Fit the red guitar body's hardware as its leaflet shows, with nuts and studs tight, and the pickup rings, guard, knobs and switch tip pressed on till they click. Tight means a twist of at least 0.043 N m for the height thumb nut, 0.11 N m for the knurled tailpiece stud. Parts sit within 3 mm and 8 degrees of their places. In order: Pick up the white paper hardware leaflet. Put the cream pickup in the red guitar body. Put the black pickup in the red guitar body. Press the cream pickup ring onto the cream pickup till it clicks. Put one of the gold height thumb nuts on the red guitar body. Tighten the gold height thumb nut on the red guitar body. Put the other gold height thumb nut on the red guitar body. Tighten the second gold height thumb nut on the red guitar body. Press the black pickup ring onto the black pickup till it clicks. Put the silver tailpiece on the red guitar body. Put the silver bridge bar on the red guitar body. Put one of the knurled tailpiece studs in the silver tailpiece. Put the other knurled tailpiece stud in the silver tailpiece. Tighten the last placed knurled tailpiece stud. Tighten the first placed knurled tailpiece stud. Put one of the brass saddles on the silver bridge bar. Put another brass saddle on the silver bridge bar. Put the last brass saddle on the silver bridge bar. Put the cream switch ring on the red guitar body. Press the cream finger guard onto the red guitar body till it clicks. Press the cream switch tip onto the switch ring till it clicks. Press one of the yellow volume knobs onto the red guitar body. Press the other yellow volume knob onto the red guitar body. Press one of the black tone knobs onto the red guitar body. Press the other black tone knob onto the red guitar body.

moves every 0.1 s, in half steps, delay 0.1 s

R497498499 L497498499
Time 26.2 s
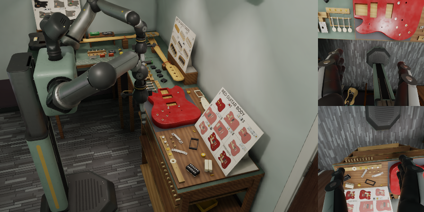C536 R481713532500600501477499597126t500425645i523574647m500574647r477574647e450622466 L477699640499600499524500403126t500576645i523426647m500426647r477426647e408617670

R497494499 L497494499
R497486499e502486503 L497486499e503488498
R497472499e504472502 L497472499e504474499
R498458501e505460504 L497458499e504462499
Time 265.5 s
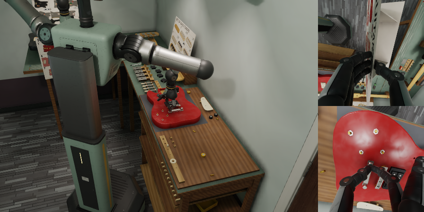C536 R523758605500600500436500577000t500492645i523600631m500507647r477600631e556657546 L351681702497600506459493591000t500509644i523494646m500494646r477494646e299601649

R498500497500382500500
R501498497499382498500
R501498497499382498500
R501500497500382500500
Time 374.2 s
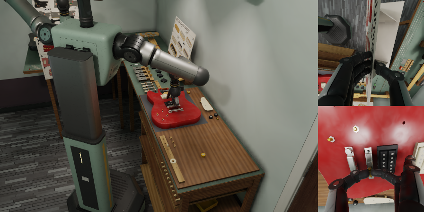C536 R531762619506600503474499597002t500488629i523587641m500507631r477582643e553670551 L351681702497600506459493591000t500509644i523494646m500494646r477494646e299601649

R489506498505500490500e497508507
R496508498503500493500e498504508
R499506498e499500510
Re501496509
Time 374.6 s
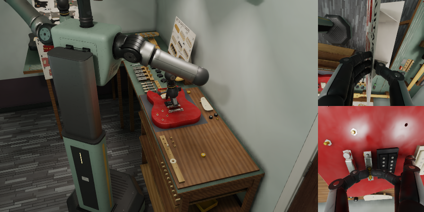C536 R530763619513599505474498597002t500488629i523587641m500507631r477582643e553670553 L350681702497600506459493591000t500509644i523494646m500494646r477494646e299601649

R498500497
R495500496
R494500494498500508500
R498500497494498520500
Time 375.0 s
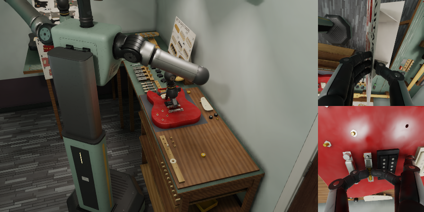C536 R529764619513599505474498597002t500488629i523587641m500507631r477582643e553670553 L351681702497600506459493591000t500509644i523494646m500494646r477494646e299601649

R499500498494498523500
R499498498497500514500
hold
hold
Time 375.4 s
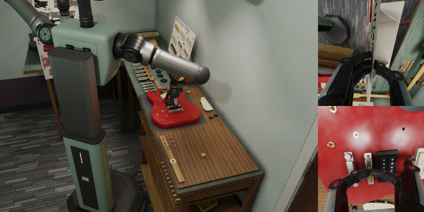C536 R529764619500600502474498596002t500488629i523587641m500507631r477582643e554668553 L351681702497600506459493591000t500509644i523494646m500494646r477494646e299601649

Rm500496498
Rt500501499i500501499m500499499
Rt500499500i500501500m500501500
hold
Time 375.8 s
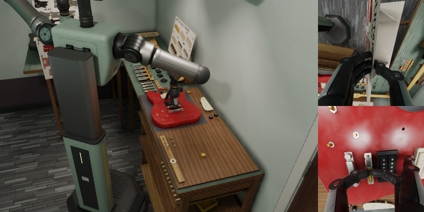C536 R529764619500600502474498596002t500487629i523585642m500507631r477582643e554668552 L351681702497600506459493591000t500509644i523494646m500494646r477494646e299601649

Rt500499500i500502499m500501500
Rt500498500m500502500
Rt500496500i500506496m500506500r500508496
Rt500493500i500508494m500509500r500513492
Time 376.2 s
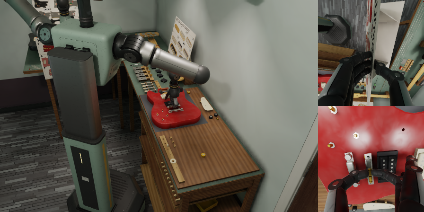C536 R529763619500600502474498596004t500486629i523587641m500508631r477582643e554668552 L351681702497600506459493591000t500509644i523494646m500494646r477494646e299601649

Ri500510492m500508500r500513491
Rt500497500i500510492r500512491
Ri500508493
Rr500506496
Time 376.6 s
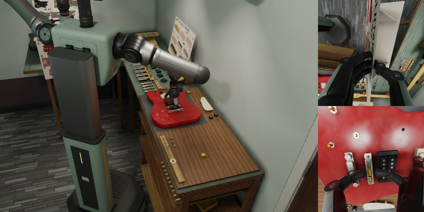C536 R529764619500600502474498596019t500481629i523599632m500517631r477598633e554668552 L351681702497600506459493591000t500509644i523494646m500494646r477494646e299601649

hold
R501496497i500502499r500501499
R501492497r500501499
R499486498
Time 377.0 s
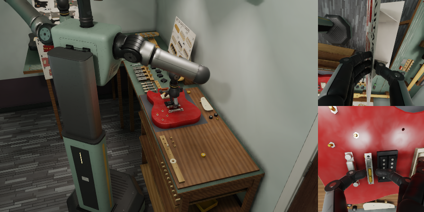C536 R529763619500600502474498596020t500480629i523603629m500517631r477601631e554668552 L351681702497600506459493591000t500509644i523494646m500494646r477494646e299601649

R499484498
R501488497
hold
hold
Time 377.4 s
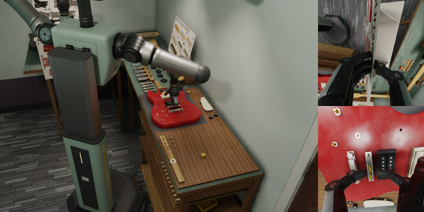C536 R529761618500600502474498596020t500480629i523603629m500517631r477601630e554667552 L351681702497600506459493591000t500509644i523494646m500494646r477494646e299601649

hold
R499494498
R499488498e503492508
R499484498e505484508
R505484497498496501500e506484506
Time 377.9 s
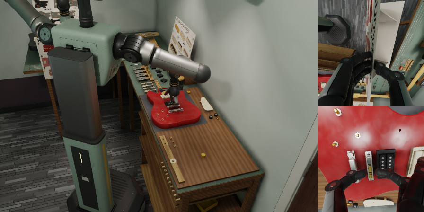C536 R529760619500600502474498596020t500480629i523603629m500517631r477601630e555666552 L351681702497600506459493591000t500509644i523494646m500494646r477494646e299601649

R531488489497476502500
R560494482496454505500
R580500479494434506500
R592504476494418506500
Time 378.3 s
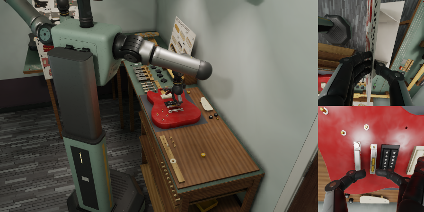C536 R535757617498600500457499590020t500480629i523603629m500517631r477601630e556661551 L350681702497600506459493591000t500509644i523494646m500494646r477494646e299601649

R598506474492412505500
R598506471491414504500
R600506473491412501500
R600506473490412499500
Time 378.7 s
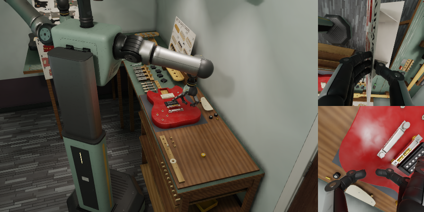C536 R556759612496600493413500549020t500480629i523603629m500517631r477601630e556658550 L351681702497600506459493591000t500509644i523494646m500494646r477494646e299601649

R598506474490412499500
R597506473491412497500
R598506474491410494500
R595508474493412493500
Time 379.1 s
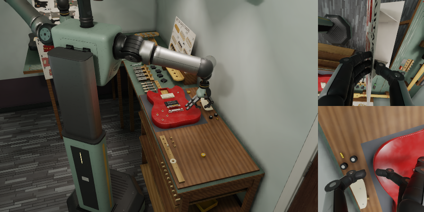C536 R578760606503599485401501485020t500480629i523603629m500517631r477601630e557659553 L351681702497600506459493591000t500509644i523494646m500494646r477494646e299601649

R583510477493416493500
R566514481495426492500
R544532488498456494500
R529548490
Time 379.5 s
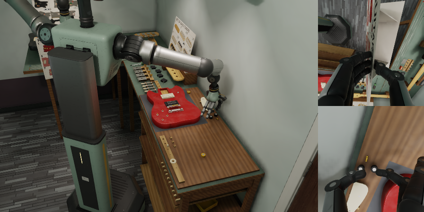C536 R597763602516598486428502431020t500480629i523603629m500517631r477601630e557658553 L351681702497600506459493591000t500509644i523494646m500494646r477494646e299601649

R511536495501496497500
R502510499
hold
hold
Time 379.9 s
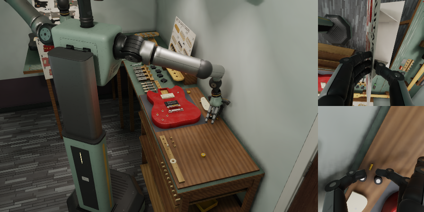C536 R601770600519597487434503425020t500480629i523603629m500517631r477601630e556661554 L351681702497600506459493591000t500509644i523494646m500494646r477494646e299601649

hold
R499498498
R499506498
R499518498501502502500
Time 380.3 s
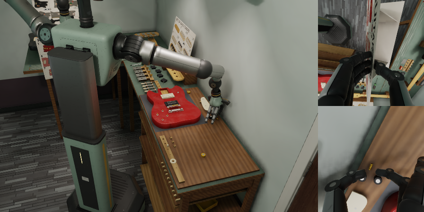C536 R601770600519597487434504425020t500480629i523603629m500517631r477601630e556661554 L351681702497600506459493591000t500509644i523494646m500494646r477494646e299601649

R497528499
R497530499
R499526498
R499520498
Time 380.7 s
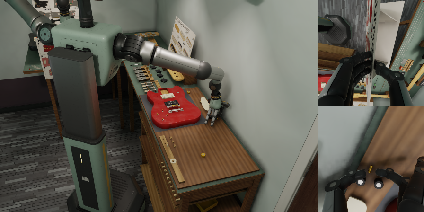C536 R601775600518597488433503426020t500480629i523603629m500517631r477601630e555664556 L351681702497600506459493591000t500509644i523494646m500494646r477494646e299601649

R498512497
Rr500499501
hold
hold
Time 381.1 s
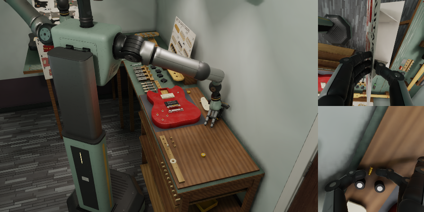C536 R601777601517598487433502426020t500480629i523603629m500517631r477604628e555666558 L350681702497600506459493591000t500509644i523494646m500494646r477494646e299601649

hold
Rt500504500m500496500
Rt500505500m500495500
Rm500495500
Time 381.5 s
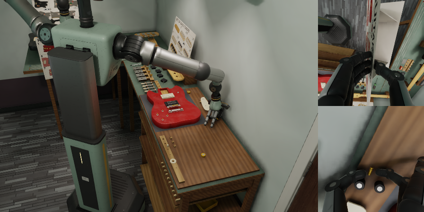C536 R601777600517598487433502426018t500481629i523603629m500517631r477604628e555666558 L351681702497600506459493591000t500509644i523494646m500494646r477494646e299601649

Rt500504500m500495500
Rt500503500m500495500
Rt500503500m500495500
Rt500499500m500495500
